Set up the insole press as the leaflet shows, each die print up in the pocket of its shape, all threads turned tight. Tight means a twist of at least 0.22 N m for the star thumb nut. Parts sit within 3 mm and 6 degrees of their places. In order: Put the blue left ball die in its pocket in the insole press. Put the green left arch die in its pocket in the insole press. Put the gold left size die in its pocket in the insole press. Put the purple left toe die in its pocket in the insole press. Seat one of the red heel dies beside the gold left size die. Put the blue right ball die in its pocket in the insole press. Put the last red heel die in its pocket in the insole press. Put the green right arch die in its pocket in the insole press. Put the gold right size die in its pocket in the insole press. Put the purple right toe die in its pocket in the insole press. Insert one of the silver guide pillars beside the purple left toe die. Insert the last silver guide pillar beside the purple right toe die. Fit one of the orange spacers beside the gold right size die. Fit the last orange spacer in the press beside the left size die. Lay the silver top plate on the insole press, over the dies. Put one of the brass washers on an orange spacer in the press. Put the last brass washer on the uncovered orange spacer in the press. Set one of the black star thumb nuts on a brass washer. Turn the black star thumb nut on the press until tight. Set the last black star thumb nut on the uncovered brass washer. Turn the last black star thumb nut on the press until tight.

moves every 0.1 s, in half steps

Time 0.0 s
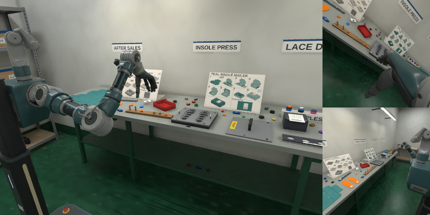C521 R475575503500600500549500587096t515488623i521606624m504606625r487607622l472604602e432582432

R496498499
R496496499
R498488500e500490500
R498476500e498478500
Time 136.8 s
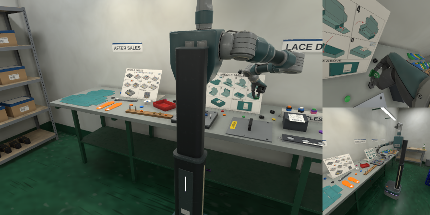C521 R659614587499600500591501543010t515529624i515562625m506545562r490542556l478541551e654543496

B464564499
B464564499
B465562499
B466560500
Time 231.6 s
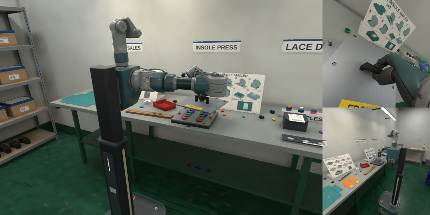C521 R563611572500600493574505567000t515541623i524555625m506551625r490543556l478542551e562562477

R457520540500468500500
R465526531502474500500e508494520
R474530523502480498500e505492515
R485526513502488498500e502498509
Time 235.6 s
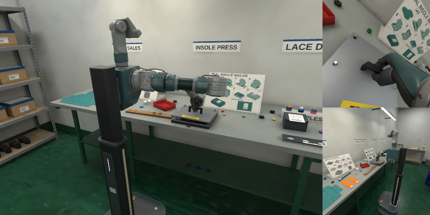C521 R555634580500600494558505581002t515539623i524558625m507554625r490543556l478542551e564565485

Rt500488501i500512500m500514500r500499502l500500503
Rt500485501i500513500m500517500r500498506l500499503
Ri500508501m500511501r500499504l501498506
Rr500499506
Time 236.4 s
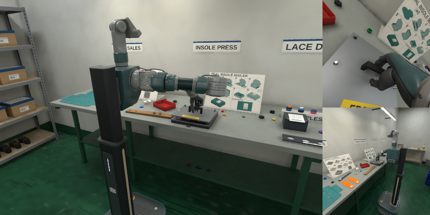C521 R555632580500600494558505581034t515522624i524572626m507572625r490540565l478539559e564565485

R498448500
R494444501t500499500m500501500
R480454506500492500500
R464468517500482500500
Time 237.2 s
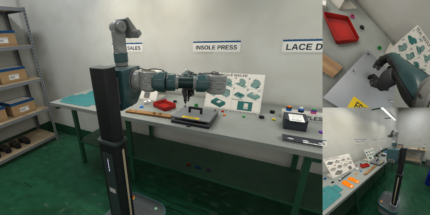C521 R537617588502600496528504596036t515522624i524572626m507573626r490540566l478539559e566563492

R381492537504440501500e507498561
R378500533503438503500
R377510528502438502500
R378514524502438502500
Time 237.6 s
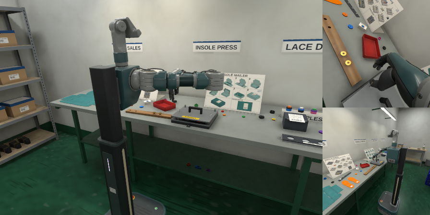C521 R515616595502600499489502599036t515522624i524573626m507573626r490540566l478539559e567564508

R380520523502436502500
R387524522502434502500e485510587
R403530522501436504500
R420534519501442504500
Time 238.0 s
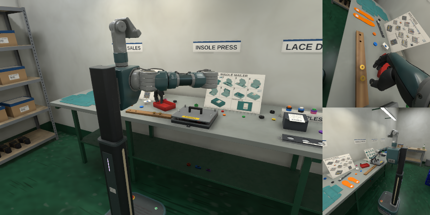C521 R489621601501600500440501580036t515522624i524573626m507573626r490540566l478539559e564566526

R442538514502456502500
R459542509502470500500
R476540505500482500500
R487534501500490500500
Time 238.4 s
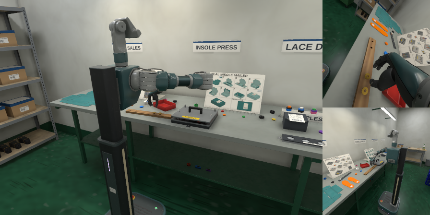C521 R480630604500600500422500563036t515522624i524573626m507573626r490540566l478539559e560571536

R494520501
hold
R498500500500500500500
hold
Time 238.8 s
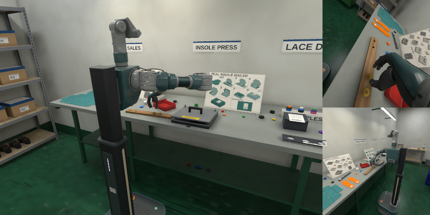C521 R479632604500600501421499561036t515522624i524573626m507573626r490540566l478539559e560573536

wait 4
R498500500
hold
hold
hold
R500514498
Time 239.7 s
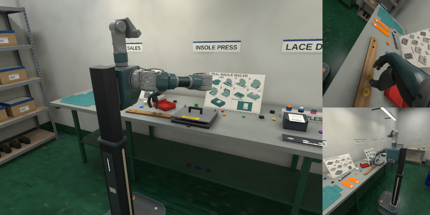C521 R479633604500600501421499561036t515522624i524573626m507573626r490540566l478539559e560573536

R502528498
R502536498
R500534498
R498530498
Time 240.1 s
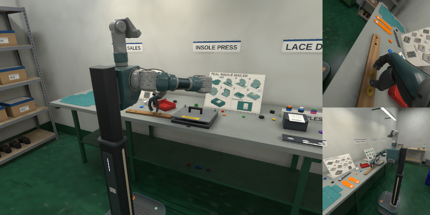C521 R480640604500600500421499561036t515522624i524573626m507573626r490540566l478539559e560576535

R498524500t500503500i500496500m500497500
R498514500t500508500i500490500m500491500
Rt500512500i500487500m500487500
Rt500510500i500493499m500492499
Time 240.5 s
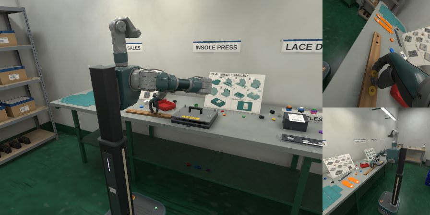C521 R480642604500600501421499561018t515530625i524562626m507563626r490540566l478539559e559578535

R497500497t500501500i500495499m500494499
Rt501505498i499496498m499497498
Rt502512496i499493498m499494497r500500497l501500498
Rt502518494i499492498m499493497
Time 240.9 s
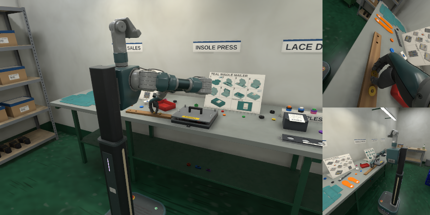C521 R480643604500600501421499561016t515530624i524561625m506561625r490540564l479539558e559578535

R498498500r500500497l501501497
R498494500i498491497m500492497r500500497
R498486500i498490497r500500497l501500498
R498472500500498500500r500500497l500500498e504478501
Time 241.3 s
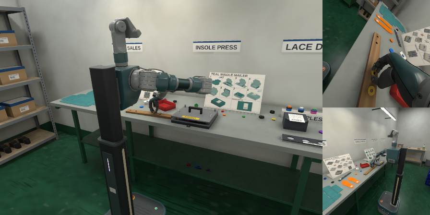C521 R480641604500600501421499561014t515532624i525561626m506561625r490540561l479540555e560577535

R505456497
R524438491500498500500r500501497l500500498
R549428484500498500500
R579444474r500501498l500501498
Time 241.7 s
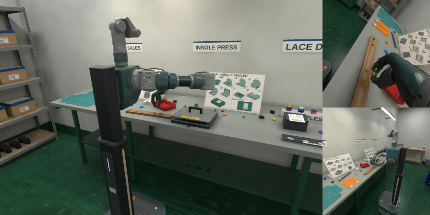C521 R488628602500600501420499560014t515532624i525561626m506561625r490541558l479540553e563570530

R601470469
R610490467498502500500
R607498468i497490496r499501499l500501499
R598500474
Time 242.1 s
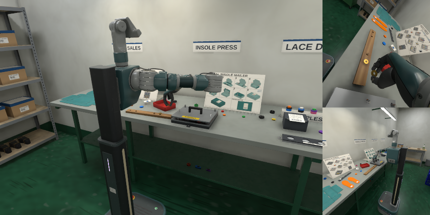C521 R511626594500600500420500561014t515532624i524561626m506561625r490542557l478542551e566567510

R585500478e504488444
R570504481
R558510480500500498500
R538518484
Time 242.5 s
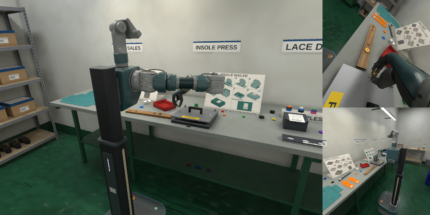C521 R526628590500600500420500560015t515531624i524561625m506561625r490542556l478542551e567566501

R519524486500502500500
R508518493
hold
R496500499500500498500
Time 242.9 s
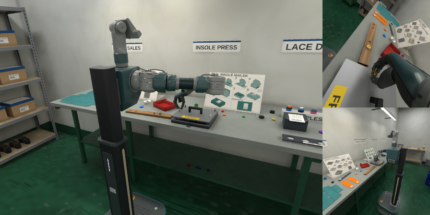C521 R528631589500600500421500561015t515531624i524561625m506561625r490542556l478542551e566567498

hold
hold
hold
R496502501
R495504503
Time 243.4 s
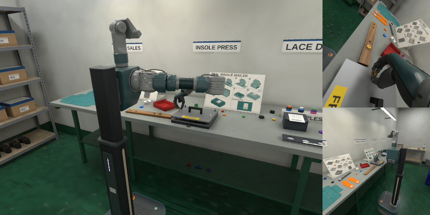C521 R528631589500600501421500561015t515531624i524561625m506561625r490542556l478542551e566567498

R495506503
R495504503
R495504503
R498504502
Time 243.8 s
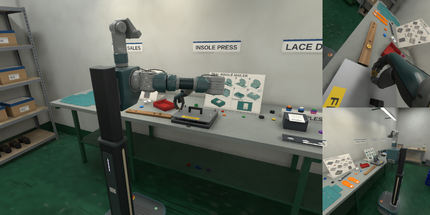C521 R527632590500600500421500561015t515531624i524561625m506561625r490542556l478542551e567568499

R498506500
R498506500
R498506500
R498506500
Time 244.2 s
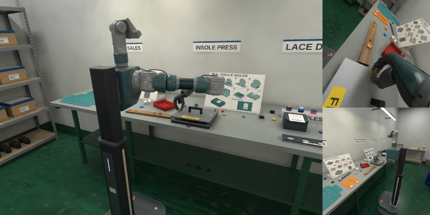C521 R528634590500600500421500561015t515531624i524561625m506561625r490542556l478542551e566568500

hold
hold
hold
R496506499
R496514499t501512497i498492498m500495499r500501500
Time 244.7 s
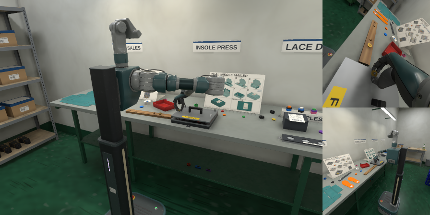C521 R527635590500600501421500561015t514531624i524561625m506561625r490542556l478542551e566569500

Rt500504499i499497499m500498499
Rt500499500i500501500m500500499r500499500
Rm500501500r500499500
Rt501499500i500502500m500502500
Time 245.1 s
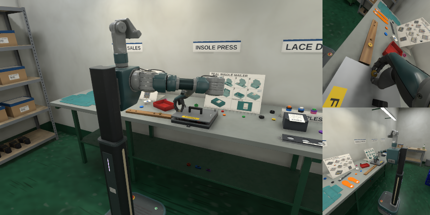C521 R527636590500600501421500561018t514529624i524562625m506562625r490542556l478542551e566569500

Rt501498500i500503500m500503500
Rt500495500i500508500m500507500r500500501l500499501
Rt500494500i500509500r500498503
R498500500t500496500r500499506l501498505
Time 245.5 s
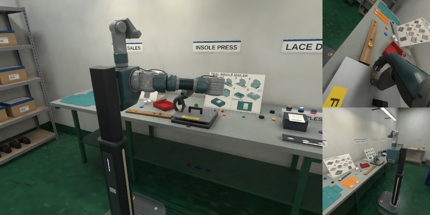C521 R527636590500600500421500561029t514525624i524569625m506569625r490541558l478541552e566569500

Ri500502500l501499504
R498498500i500499500r500500503
R496488499t501498501m501500500r500500502l500500502
R496478499r500500502
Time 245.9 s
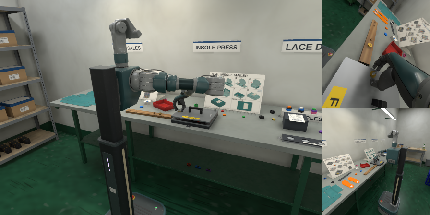C521 R527635590500600500421500561033t515522625i524570625m506570625r490540563l478540557e566569500

R496478499t500501500r500500502l500500502
R495484497t500499500i500502500m500503500r500500502
R482488488r500500502l500500502
R464488476500502500500
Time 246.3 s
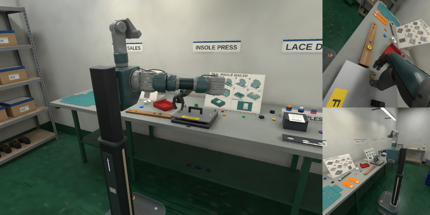C521 R525631589500600501421500561035t515522625i524572625m507572625r490540566l478540559e566568499

R435488461500504500500
R407488455500504500500l501499501e500488482
R388490467500504500500
R383496493
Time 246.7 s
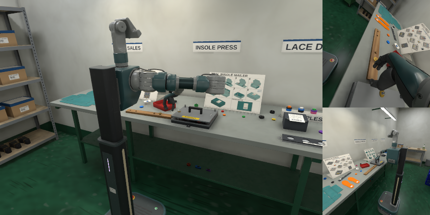C521 R506629582501600501423500564036t515521625i524572625m507573625r490540566l479539560e566566497

R400510527
R425520553500498502500
R452518561500496502500
R471508557500496500500
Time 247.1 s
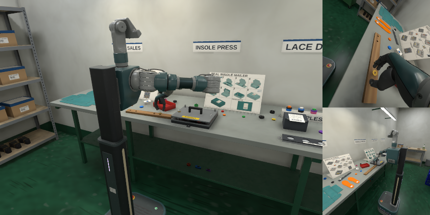C521 R493632591500600500422500562036t515521625i524572625m507573625r490540566l479539560e566571516

R485502548
R489500539502498500500
R493500521
hold
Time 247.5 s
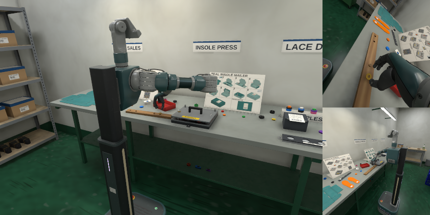C521 R491633599499600501421499561036t515521625i524572625m507573625r490540566l479539560e564572524

R498498500
hold
R498502500
R500514498
R503528497498498498500
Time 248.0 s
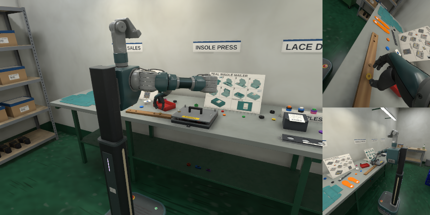C521 R491634599500600501421499561036t515521625i524572625m507573625r490540566l479539560e564572524

R503534497
R498534498
R498530498
R498524498t500504500i500497500m500497500e498504502
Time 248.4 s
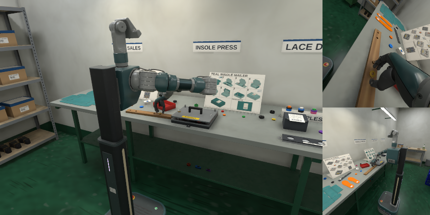C521 R492640599500600500420500561036t515521625i524572625m507573625r490540566l479539560e563576524

R496514499t500510500i500492500m500491500
Rt500513500i500488500m500488500
Rt500502500i500499500m500499500
Rt500507498i499497499m500497499r500500499l500500499
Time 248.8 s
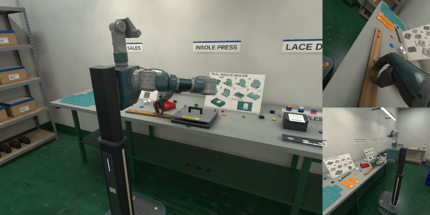C521 R492643599500600500420500561019t515530625i524563626m507564626r490540566l479539560e563576524

Rt501513495i499495498m499495497r500500497l500500497
R498498500t502518494i499490497m499490496l501500497
R498494500r500500497l501501497
R498486500t501514496r500500497l501501497
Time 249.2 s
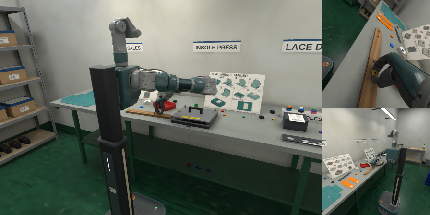C521 R492642599500600500420500561015t515533624i524562625m506564625r490540563l479539557e563575524

R500468498i498492498r500500497
R503448495t501515495m500492497r500500497l500500498
R515420489i498493498r500500497l500500498
R532398483500498500500
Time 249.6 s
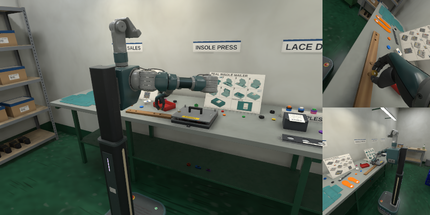C521 R494632598500600500420500561015t515533624i524562625m506563625r490540559l479540554e565571521

R560398470500496500500r500501498l500501498
R581412458500494500500
R599434450500492502500
R610454446498490502500r500501499l500501499e501480404
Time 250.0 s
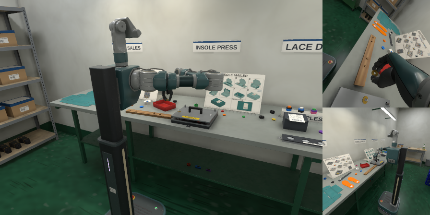C521 R507615591501600501419500558015t515533624i523562625m506563625r490541558l479541552e567563504

R616472446498490500500e496486407
R620482447500490500500e491492418
R622494449500490500500t500515495r499501499e490498434
R625500454498490500500e491498455
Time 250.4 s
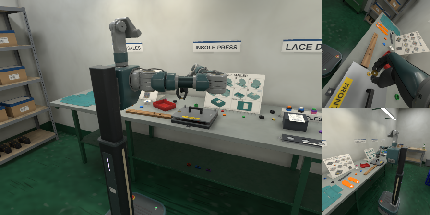C521 R535609578500600501414499551015t515533624i523562625m506563625r490542557l478542551e565561487

R626508458498488500500e495498474
R625514460498486498500
R625522460498484498500
R617530460498482498500
